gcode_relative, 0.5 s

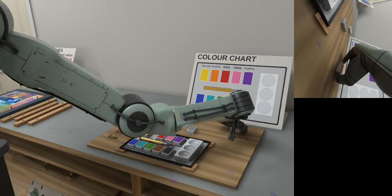R 604 -564 851, 55 -48 -68, 65 76 -1, 31, tips 19 22 148, 20 91 150, 8 53 90, -13 48 79. Camera -428 -471 1348, 91 23 -33, 21 -97 -8

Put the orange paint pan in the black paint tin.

G91 G1 X0.0 Y0.0 Z0.0 A0.0 B0.0 C0.0 S8.4
M100 (thumb) -0.1 8.2 0.0
M100 (index) 0.1 -8.2 0.0
M100 (middle) 0.1 -0.2 -1.5
